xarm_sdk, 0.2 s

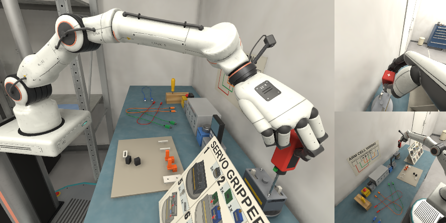R 943 -218 287, 51 17 -84, 32 -95 1, 36, tips 22 38 177, 33 96 177, 9 96 178, -14 61 79, -31 59 72. Base. Camera 661 -580 518, -7 90 -44, 99 9 4
arm.set_servo_cartesian([943.4, -218.0, 287.4, 179.4, -32.7, 19.2])
arm.set_gripper_position(224)
arm.move_thumb(21.8, 38.5, 176.6)
arm.move_index(33.4, 95.9, 177.4)
arm.move_middle(9.2, 95.6, 178.0)
arm.move_ring(-14.0, 61.3, 79.4)
arm.move_little(-30.9, 59.2, 72.3)
base.move(0.0, 0.0, 0.0)

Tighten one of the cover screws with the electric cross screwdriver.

arm.set_servo_cartesian([943.0, -217.7, 282.5, 179.7, -32.4, 19.0])
arm.set_gripper_position(132)
arm.move_thumb(23.2, 65.4, 168.6)
arm.move_index(32.2, 83.3, 173.9)
arm.move_middle(8.6, 81.9, 173.6)
arm.move_ring(-14.2, 61.7, 79.1)
arm.move_little(-30.4, 59.1, 72.4)
base.move(0.0, 0.2, 0.0)
